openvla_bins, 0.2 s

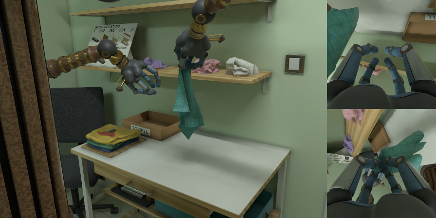R 96 -187 1161, -13 47 87, -56 69 -46, 3, tips 0 -13 174, 10 -2 172, -1 10 173, -10 0 173. L -51 -99 1326, 67 55 51, -73 61 30, 34, tips 0 27 179, 27 0 179, 0 -27 179, -27 0 179. Base. Camera 617, -4 -96 -28

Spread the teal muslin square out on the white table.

128 128 128 128 128 128 0 128 128 128 128 128 128 128 128 128 128 128 128 128 128 128 128 128 128 45 128 128 128 128 128 128 128 128 128 128 128 128 128 128 128
